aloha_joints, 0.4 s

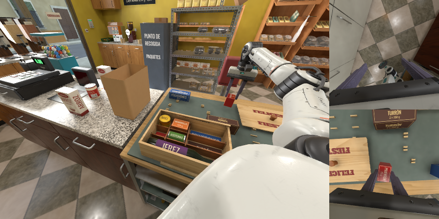R joints 93 83 -77 44 -101 101 -148, 321 -752 119, 1 0 -100, 95 31 0, 46. L joints 116 118 -99 132 -89 108 -104, 217 466 93, 0 0 -100, 87 -50 0, 128. Torso joints 371. Base. Head -40 38. Camera 136 -56 473, 60 -51 -62, -64 -77 0
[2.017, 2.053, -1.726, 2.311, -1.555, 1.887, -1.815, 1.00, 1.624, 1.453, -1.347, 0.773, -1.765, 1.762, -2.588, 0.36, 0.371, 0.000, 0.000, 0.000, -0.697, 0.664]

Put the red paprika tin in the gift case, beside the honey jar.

[2.017, 2.053, -1.726, 2.311, -1.555, 1.887, -1.815, 1.00, 1.717, 1.492, -1.257, 1.077, -1.799, 1.969, -2.182, 0.31, 0.371, 0.000, 0.000, 0.000, -0.697, 0.664]
